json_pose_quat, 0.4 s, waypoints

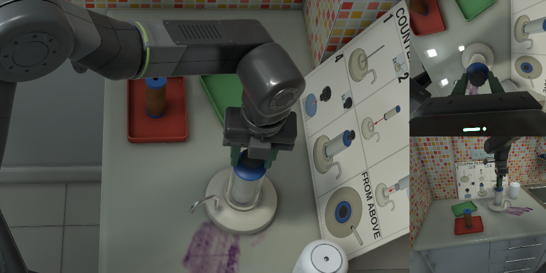R 575 -106 170, -1 0 -100, 84 -54 0, 46. Camera 181 -508 1122, 31 43 -85, 86 -50 6
{"arm": {"position": [0.575, -0.106, 0.170], "rotation": [0.002, -0.877, -0.481, 0.002], "gripper": 0.046}}

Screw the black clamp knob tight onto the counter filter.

{"arm": {"rotation": [0.001, -0.581, -0.814, 0.002]}}
